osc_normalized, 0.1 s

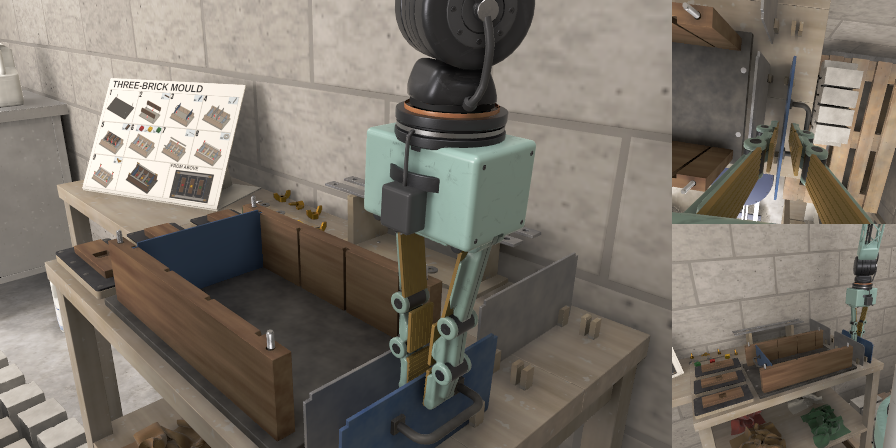R 579 -335 104, 1 5 -100, -10 -99 -5, 19. Base. Camera 163 -610 448, 68 65 -35, 69 -73 -2

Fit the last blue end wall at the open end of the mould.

[-0.001, 0.001, -0.029, 0.000, 0.000, 0.000, 0.78, 0.000, 0.000, 0.000]
